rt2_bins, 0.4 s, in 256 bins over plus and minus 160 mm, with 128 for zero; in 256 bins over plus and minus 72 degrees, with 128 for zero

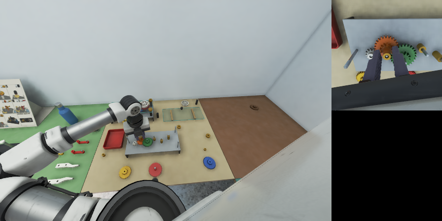R 581 -51 84, 0 0 -100, -14 -99 0, 22. Base. Camera 243 -35 593, 64 -31 -71, -43 -90 0

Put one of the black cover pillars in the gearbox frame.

0 143 128 172 128 128 127 205 128 128 128
